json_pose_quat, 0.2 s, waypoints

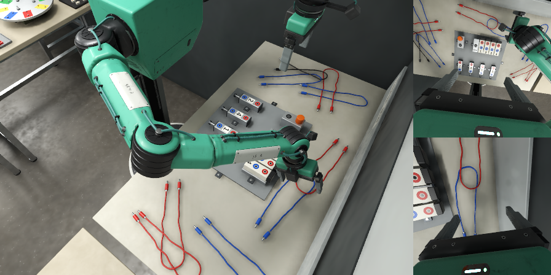R 741 -116 148, 36 8 -93, 93 4 37, 110. L 558 20 487, 0 0 -100, 0 -100 0, 110. Base. Camera 725 -598 956, -34 46 -82, 81 59 -1
{"right": {"position": [0.741, -0.116, 0.148], "rotation": [0.105, 0.675, 0.713, 0.157], "gripper": 0.110}, "left": {"position": [0.558, 0.020, 0.487], "rotation": [0.001, -1.000, 0.000, 0.001], "gripper": 0.110}, "base": [0.000, 0.000, 0.000]}

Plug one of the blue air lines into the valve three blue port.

{"right": {"position": [0.718, -0.134, 0.145], "rotation": [0.088, 0.757, 0.645, 0.054]}, "left": {"position": [0.558, 0.020, 0.486]}}
